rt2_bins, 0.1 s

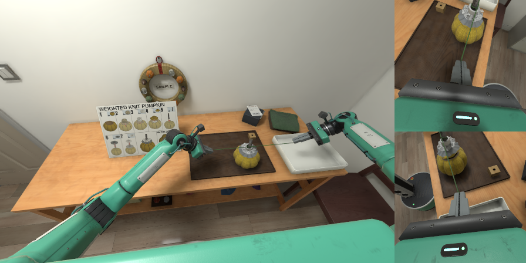R 565 -566 168, 11 75 -65, 99 -16 -1, 1. L 557 -121 157, 13 -73 -67, -99 -17 0, 1. Base. Camera 135 -12 761, 68 -7 -73, -11 -99 0

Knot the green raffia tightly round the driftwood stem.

0 128 131 123 128 128 128 255 128 126 122 128 128 128 255 128 128 128
